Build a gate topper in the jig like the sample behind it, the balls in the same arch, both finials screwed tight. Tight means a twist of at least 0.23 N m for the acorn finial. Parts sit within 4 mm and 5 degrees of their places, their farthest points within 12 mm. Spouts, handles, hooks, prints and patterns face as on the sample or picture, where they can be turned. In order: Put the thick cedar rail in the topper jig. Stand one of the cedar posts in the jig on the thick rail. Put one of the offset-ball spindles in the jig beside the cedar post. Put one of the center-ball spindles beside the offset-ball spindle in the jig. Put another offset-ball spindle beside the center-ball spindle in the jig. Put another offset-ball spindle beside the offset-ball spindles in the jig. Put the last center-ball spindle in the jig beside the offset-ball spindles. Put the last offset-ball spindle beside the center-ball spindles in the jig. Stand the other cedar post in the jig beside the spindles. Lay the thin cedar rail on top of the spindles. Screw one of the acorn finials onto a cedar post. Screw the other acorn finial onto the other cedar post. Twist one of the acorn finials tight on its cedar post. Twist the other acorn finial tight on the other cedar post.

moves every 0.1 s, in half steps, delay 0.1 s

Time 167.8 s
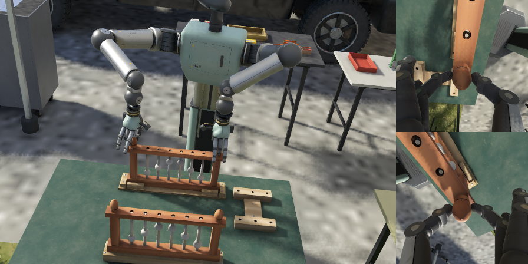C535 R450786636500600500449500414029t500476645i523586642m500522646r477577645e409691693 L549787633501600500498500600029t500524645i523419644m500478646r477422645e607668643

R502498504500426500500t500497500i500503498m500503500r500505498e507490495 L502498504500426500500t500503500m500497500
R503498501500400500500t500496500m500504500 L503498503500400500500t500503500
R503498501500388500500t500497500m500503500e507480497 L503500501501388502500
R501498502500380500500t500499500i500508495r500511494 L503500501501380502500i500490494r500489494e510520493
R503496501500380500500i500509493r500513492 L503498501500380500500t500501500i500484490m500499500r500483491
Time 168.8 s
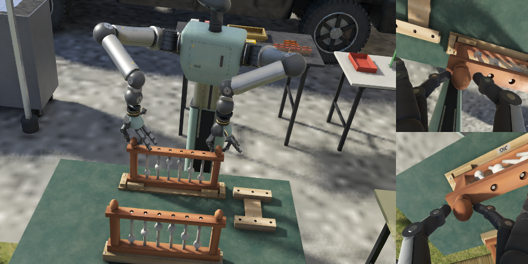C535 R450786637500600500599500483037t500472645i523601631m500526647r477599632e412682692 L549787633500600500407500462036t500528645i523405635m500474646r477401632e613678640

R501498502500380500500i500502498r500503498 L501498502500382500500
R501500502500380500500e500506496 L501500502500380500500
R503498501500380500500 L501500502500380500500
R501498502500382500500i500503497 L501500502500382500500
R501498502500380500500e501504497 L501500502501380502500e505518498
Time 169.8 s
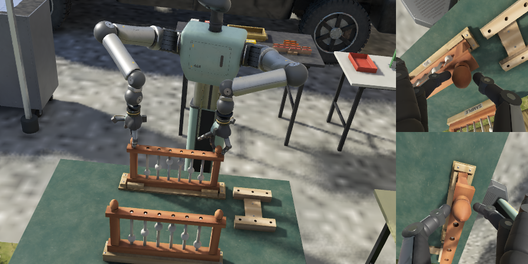C535 R450786637500600500452500588037t500472645i523600631m500526647r477603629e412682692 L549787633500600500587500450036t500528645i523405635m500474646r477397629e616685639

R501498502500382500500 L502498504500380500500
R501500502500380500500 L502500504501380502500e502506499
R503498503499380498500e499504498 L503500501501382502500e496492502
R503498503499380498500e496512500 L503498501500380500500
R499498503500386500500 L501498502500384500500
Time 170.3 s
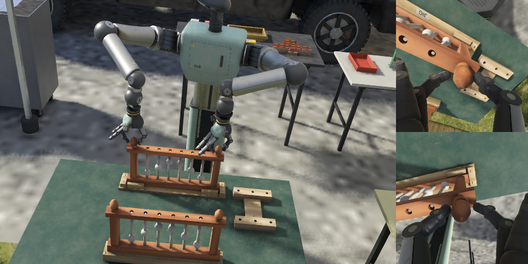C535 R450786637500600500400500495037t500472645i523600631m500526647r477603629e412682692 L549787633500600500583500556036t500528645i523405635m500474646r477397629e616686639

R499498503498406501500 L499498503500406500500e503512497
R503498501500436500500 L501500502500436500500
R503498503500466500500 L502500504500466500500
R501498502
hold
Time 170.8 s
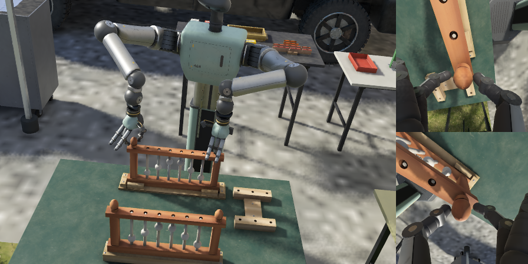C535 R450786637500600500422500437037t500472645i523600631m500526647r477603629e413680692 L549787633501600500533500594036t500528645i523405635m500474646r477397629e616688638

L501498502
hold
hold
R503498503
R505498502
hold
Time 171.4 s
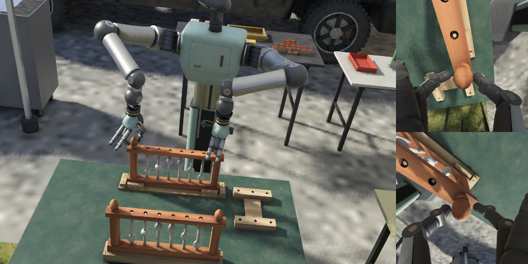C535 R450786637500600500422500438037t500472645i523600631m500526647r477603629e413680692 L549787633501600500534500594036t500528645i523405635m500474646r477397629e616688638

hold
hold
R503498503500502500500t500503500i500502498m500497500 L502498504500502500500t500497500i500493494m500503500
R503498503500506500500t500505500m500495500 L502498505500504500500t500495500m500504500
R503498503m500495500 L502500505500504500500m500504500
Rt500505500m500495500 Lt500495500m500504500
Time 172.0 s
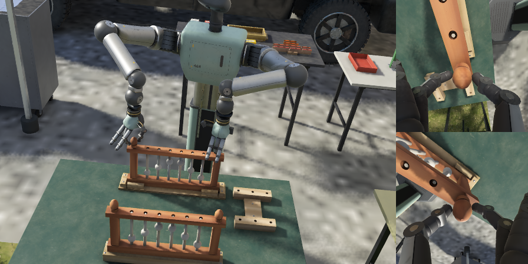C535 R450786637500600500420500440030t500475645i523600632m500523647r477603629e413681692 L549787634501600500535499594030t500524645i523401632m500477646r477397629e616688638

R502500504t500499500m500499500 Lt500500501m500500501
R502502504500504500500t500503499i500502498m500493498r500499501 L501500502500504500500t500497499i500498498m500506498r500501501
R501502502500528500500t500507498i500499501m500487496r500496503 L501502502500528500500t500493498i500501501m500513496r500504503
R501500502500556500500t500511497i500496503m500483494r500493506 L501502502500556500500t500490496i500505504m500516494r500507506e496492500
R501500502500586500500i500494505m500485495r500494505 L501502502498586501500i500507505r500506505
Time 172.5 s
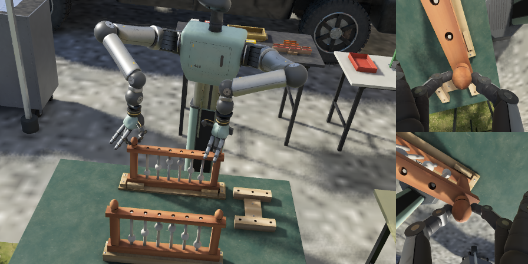C535 R450786637500600500409500458026t500477645i523598634m500521646r477599632e413682692 L549787634501600500554499584026t500523645i523402633m500479646r477401632e616687638

R501500502500608500500t500511497i500493505m500484495r500494505 L501500502498608501500t500489497i500507505m500516495r500506505e495486502
R501500502500618500500i500493505r500494505 L501500502500618500500i500507505r500506505
R501500502500620500500r500493505 L501500502500620500500i500507504r500507505e490484502
R501500502500620500500i500495503 L501500502500620500500t500490497i500507504
R501500502501620502500e498514496 L501500502500622500500
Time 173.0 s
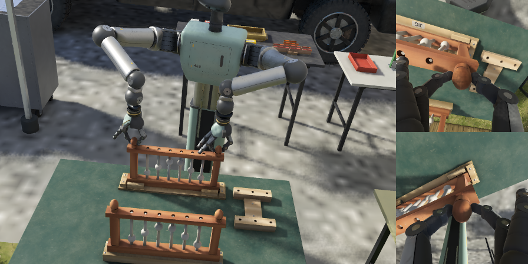C535 R450786637500600500419500559026t500477645i523589640m500521646r477590639e410687692 L549787634500600500600500493026t500522645i523414641m500479646r477410639e614682639

R501500502501622502500i500496502r500497502 L501500502500622500500i500506503r500503501e488482503
R503500503500622500500i500496502e502510495 L501500502500620500500
R503500503500620500500e503498497 L501500502500620500500i500505502r500503502
R501500502500620500500i500496502 L501500502500620500500i500504502r500506503
R501500502500618500500e502510495 L501500502500620500500
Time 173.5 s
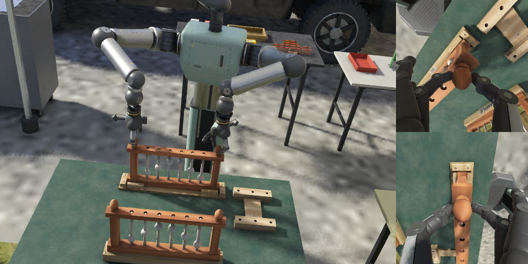C535 R450786637500600500518500598026t500477645i523583643m500521646r477587641e410689692 L549787634501600500537500407026t500522645i523421644m500479646r477415642e612677640

R501500502500620500500i500496502e505498496 L501502502498620501500r500503501
R501500502500620500500e505496496 L499502503498620501500r500503501
R503500503500620500500 L502500504500620500500r500504501
R503500501500620500500e506500493 L501502502500622500500
R501500502500622500500e507494495 L501500502500622500500e497502499
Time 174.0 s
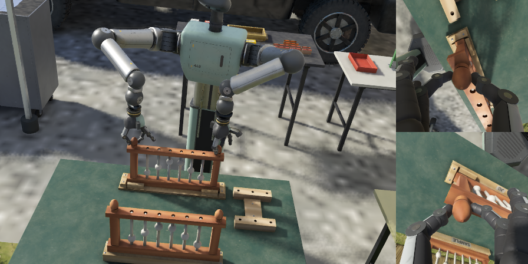C535 R450786637500600500596500527026t500477645i523580645m500521646r477587641e410689692 L548787634500600500433501426026t500522645i523422645m500479646r477422645e610673642

R501500502500622500500 L503500501500620500500
R503500501500620500500e501502497 L503502501498620501500
R501500502500622500500e505496496 L501500502498622501500e498504496
R501500502500620500500 L502500504500620500500
R501500502500622500500e501504497 L501502502500622500500e499504498
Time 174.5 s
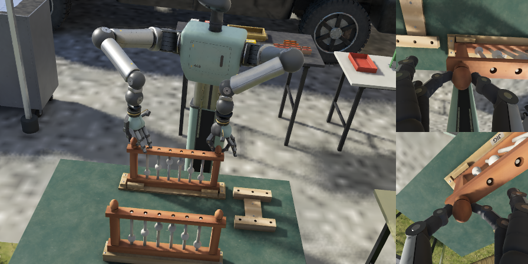C535 R450786637500600500566500425026t500477645i523579645m500521646r477587641e410689692 L549787634501600500404500529026t500522645i523422645m500479646r477423645e610673642

R501500502500620500500e505494496 L500500500498620501500e499506498
R501500502500618500500 L501500502500618500500
R501500502500616500500e497512499 L501502502500616500500
R501500502500598500500 L501500502500600500500
R501500502500576500500 L502500504500580500500
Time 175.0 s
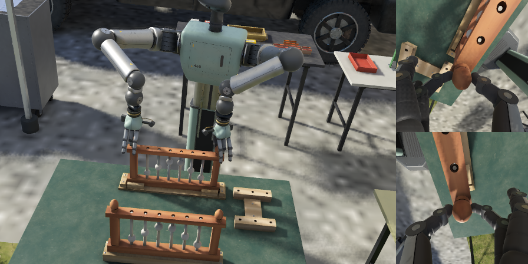C535 R450786637500600500467500406026t500477645i523579645m500521646r477587641e410691692 L549787634501600500479500598026t500522645i523422645m500479646r477423645e608671642

R501500502500540500500 L501502502500544500500
R501500502500514500500
hold
hold
R501498502500496500500t500508497i500499500m500488496 L503498503500496500500t500492498m500512497
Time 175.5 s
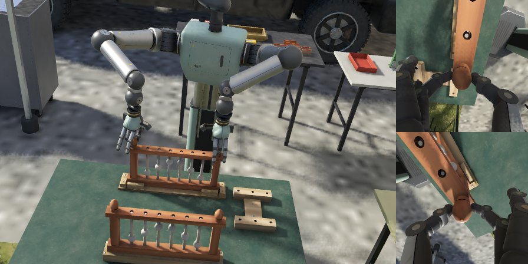C535 R450786636500600500450500413026t500477645i523579645m500521646r477587641e409692692 L548787634501600500498500600026t500522645i523422645m500479646r477423645e608670642

R501496502500494500500t500503499m500496499 L502496504500494500500t500497499m500504499
R499496503498492501500t500499500i500501500m500501500 L501496502500492500500t500501500m500500499
R502496504498486501500i500501500 L501498502500486500500m500499500
R502496504500458500500t500499500e507488495 L501498502498458501500t500501500
R502498504500426500500t500499500m500501500 L503498501498428501500t500501500m500499500
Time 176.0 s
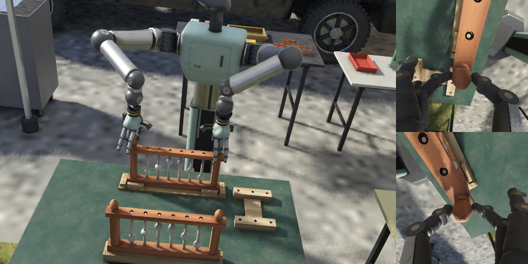C535 R450786637500600500465500406030t500476645i523580645m500523647r477587641e409691692 L548787634501600500482500598029t500524645i523422645m500477646r477423645e608671642

R503498501500402500500t500497500m500502500 L503498503500402500500t500504500i500495498m500498500r500495498
R503498501500388500500t500496500m500503500e510484493 L501498502501386502500m500497500e508518494
R501498502500380500500t500497500i500504498r500503498 L501498502501380502500i500497498m500498500
R502498504500380500500i500512493r500508494 L503498501500380500500i500492495m500499500r500492496
R502498504500380500500i500513492e509482496 L503500501500380500500i500488492r500488493
